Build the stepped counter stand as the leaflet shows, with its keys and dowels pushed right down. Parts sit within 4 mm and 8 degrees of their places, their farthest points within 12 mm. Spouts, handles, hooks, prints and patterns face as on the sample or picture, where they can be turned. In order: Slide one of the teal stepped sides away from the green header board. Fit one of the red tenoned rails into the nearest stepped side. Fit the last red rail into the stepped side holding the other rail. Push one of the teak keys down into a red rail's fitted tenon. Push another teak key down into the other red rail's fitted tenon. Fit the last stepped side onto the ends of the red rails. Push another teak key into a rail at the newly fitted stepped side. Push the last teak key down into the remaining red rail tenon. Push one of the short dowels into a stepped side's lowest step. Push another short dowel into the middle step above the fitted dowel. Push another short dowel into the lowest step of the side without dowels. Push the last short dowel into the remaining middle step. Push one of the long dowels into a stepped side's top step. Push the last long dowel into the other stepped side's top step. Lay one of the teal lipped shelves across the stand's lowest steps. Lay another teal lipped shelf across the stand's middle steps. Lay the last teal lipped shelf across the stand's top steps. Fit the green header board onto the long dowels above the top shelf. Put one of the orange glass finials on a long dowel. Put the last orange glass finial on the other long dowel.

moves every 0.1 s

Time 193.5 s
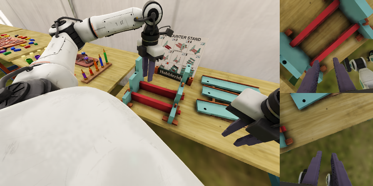C546 R571584276518598512556500417024e597508204 L511584353500600501550501413034e438532347 E552546

L500500501500501500500
hold
L500500500
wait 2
L499501500
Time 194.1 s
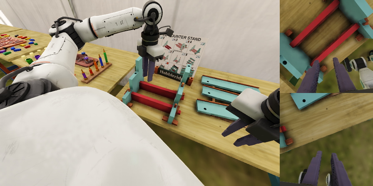C546 R571584276518598512556500417024e597508204 L511584353500600501549501413034e438532347 E552546

hold
hold
hold
B501500496
B501500484
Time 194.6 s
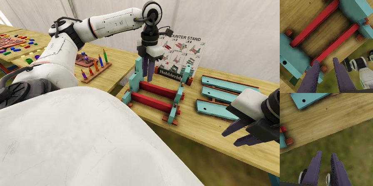C546 R571584276518598512556500417024e597508204 L510584353500600501549501413034e437532347 E552546

B502500467
R501500499 B502500452
L502500500 B502500441
B503500435
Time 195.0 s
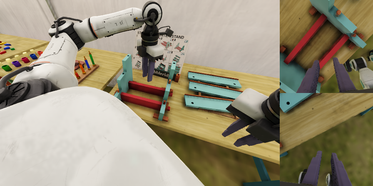C546 R571584276518598512555500417024e597508204 L511584353500600501549501413034e437532347 E552546

R500500499 B503500433
B503500437
B502500445
B502500458
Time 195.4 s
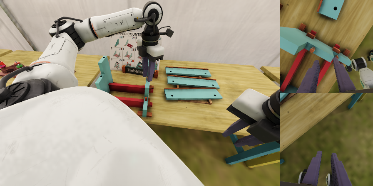C546 R571584276518598512556500417024e597508204 L511584353500600501549501413034e438532347 E552546

R499500501 B501500474
L499500500 B501500489
R499500501 L498500500 B506500494
B514499487
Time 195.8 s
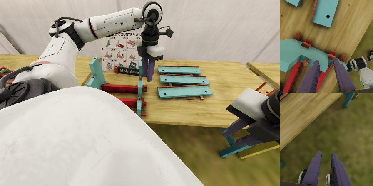C546 R571584276518598512556500417024e598508204 L511584353500600501549501413034e438533347 E552546

B524499476
B534499466
L502500500 B542499457
L502501501 B549498449
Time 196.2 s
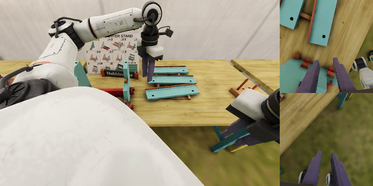C546 R571584276518598512556500417024e598508204 L511584353500600501549501413034e438533347 E552546

B555497443
R502500499 B560496438
L501500500 B564496434
B567496432
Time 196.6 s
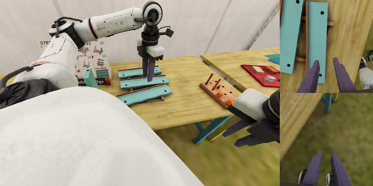C546 R571584276518598512555500417024e598508204 L511584353500600501549501413034e438532347 E552546

B568496431
B568496431
B566496432
B563496435
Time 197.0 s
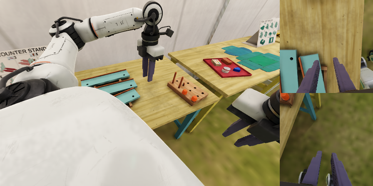C546 R571584276518598512556500417024e597508204 L511584353500600501549501413034e438532347 E552546

B558496439
B553497445
R499500499 B547498452
B539498460
